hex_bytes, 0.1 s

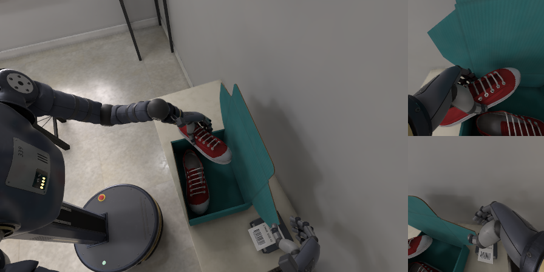R 212 601 66, -18 70 70, 97 -1 26, 36, tips 15 21 124, 21 72 125, 4 73 125, -12 73 122, -27 75 109. L -9 749 414, 29 90 -34, -76 0 -65, 65, tips 16 -5 125, 21 -85 126, 4 -84 125, -13 -82 122, -27 -86 110. Base. Camera 950, 0 88 48, 100 0 0

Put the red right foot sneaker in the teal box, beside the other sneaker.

8008008008008008009F68008008008008008008008008008008008008008008008B97FC85879E80D8CB7AA800800800800800800800800800800800800800800800800800800
